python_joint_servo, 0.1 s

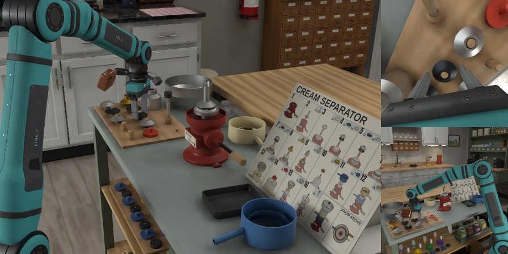R joints -54 14 102 0 64 -94, 470 569 38, 0 0 -100, -53 -85 0, 70. Base. Camera 255 -1056 646, 22 90 -38, 97 -24 0
arm.servo_j([-0.948, 0.242, 1.788, 0.000, 1.110, -1.635])
arm.gripper.move(0.070)
base.move(0.000, 0.000, 0.000)

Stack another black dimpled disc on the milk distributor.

arm.servo_j([-0.947, 0.244, 1.792, 0.000, 1.101, -1.636])
